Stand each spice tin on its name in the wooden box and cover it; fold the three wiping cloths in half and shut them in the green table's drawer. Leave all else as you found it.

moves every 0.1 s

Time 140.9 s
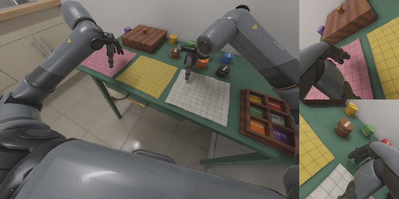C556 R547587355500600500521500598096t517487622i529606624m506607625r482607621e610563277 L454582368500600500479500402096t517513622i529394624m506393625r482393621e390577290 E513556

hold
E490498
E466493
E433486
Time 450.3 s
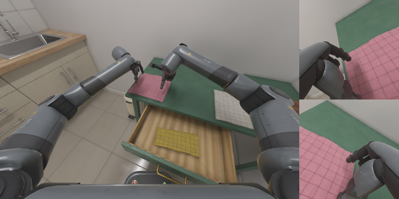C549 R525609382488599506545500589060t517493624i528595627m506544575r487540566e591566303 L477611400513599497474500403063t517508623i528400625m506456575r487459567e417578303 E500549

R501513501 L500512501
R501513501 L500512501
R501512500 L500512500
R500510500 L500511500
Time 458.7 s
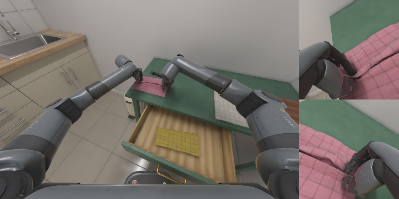C549 R525621384487599505545501589000t519538621i524556623m506544568r487541560e591571303 L478622401513599495474498403000t517464622i524443623m506456569r487459561e420582303 E500549

Rm500500504r500499503 Lt500505501i500498501r500501503
Rr500500503 Lm500500503r500500502
Rm500500502 Lt500505502r500500502
Rr500500502
Rm500500501 Lm500500501r500500501
R501506500t498494502i500505502m500500501 Lr500500501
Rt498485503i501514503m500500502r500500501 Lt500514503i501489503m500500501
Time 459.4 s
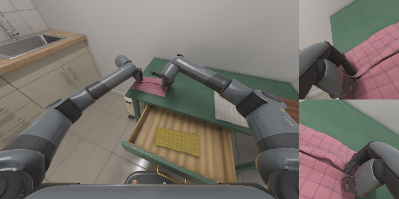C549 R525621384487599505545501589000t518538622i524556623m506544572r487541565e591571303 L478622401513599495474499403000t517464622i524443624m506456573r487459565e420582303 E500549

Rt498470504i503530504m500500502r500500502 Lt500529503i503472503m500500502r500500502
R501505501t499462503i504540502m500500502 Lt500539502i504461501
Rt499463501i504539500 L499508500t500539499i504462499
R502507502t499467496i503535496 L499508501t500534496i503471496m500500501
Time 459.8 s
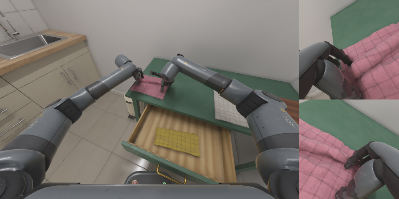C549 R524620383487599505544501590040t517505626i526580627m506544574r487541566e591571304 L478621401513599495474499403041t518490626i528408626m506456574r487459566e420582304 E500549

Rt500479495i503531494 Lt499528494i501492498
Rt500494498i503525493 L500506500t499520494i500501500
Rt500503501i501506498 L500506500t499505498
R501503501t500518504i499479504m500500498r500500498 Lt500493502i500503501
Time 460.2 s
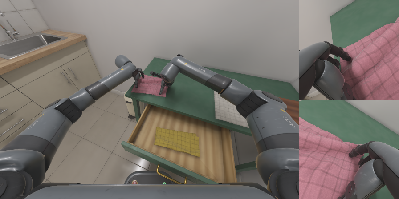C549 R525621383487599505545501589074t517486622i530610621m506544575r487541566e591571303 L478622401513599495474499403073t517517620i528400624m506456575r487459566e419582303 E500549

R501503501t501534505i497459504m500500497r500500497 Lt500489504i500503501
R502504501t502550502i496448497 Lt500491503i500504501
Rm500500497r500500497
R501508501t501529494i498473492m500500497r500500497 L500506501t500494501i500505501
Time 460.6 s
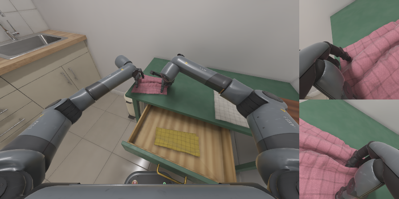C549 R524620383486599505544502590022t517513627i525560622m506544571r487541563e591571303 L478622401513599495474499403064t517509623i528400625m506456575r487459566e420582304 E500549

R503507504t501520494i500497498m500500497
R503507504t501508496i501510503m500500497r500500497 Lt500494501i500504501
R503505503t500513497i500498503m500500497 L501507502
Rt500509499i500496502m500500497r500501497 Lt500495501
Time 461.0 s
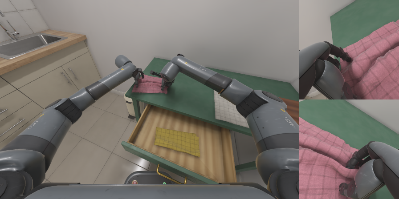C549 R525621383487599504545502589010t518526623i525560622m506544568r487541560e591571303 L478622401513599495474499403061t517507623i528403625m506456575r487459566e420582303 E500549

Rt499507500i499495501m500500497 L500506500t500494501
Rt500503500i500501501r500501499
Rm500500501r500500501
R502505502t499502500m500500503r500500502
